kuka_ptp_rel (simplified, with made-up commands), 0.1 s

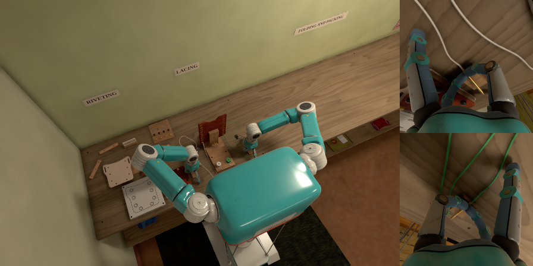R joints 63 50 -82 120 -112 78 -6, 345 -178 11, 1 0 -100, 1 -100 0, 0, tips 0 -5 111, 83 0 119, 0 7 111, -83 0 118. L joints 92 46 -116 116 -100 49 1, 361 187 8, 0 0 -100, 3 -100 0, 0, tips 0 6 111, 85 0 117, 0 -7 111, -85 0 117. Torso joints 521. Base. Camera -244 330 1379, 51 -17 -84, -40 -92 -5

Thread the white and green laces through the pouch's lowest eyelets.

R: SET_index({index_x 1.6, index_y 0.0, index_z -1.1})
L: SET_index({index_x -1.0, index_y 0.0, index_z 0.6})
L: SET_ring({ring_x 1.7, ring_y 0.0, ring_z 0.9})
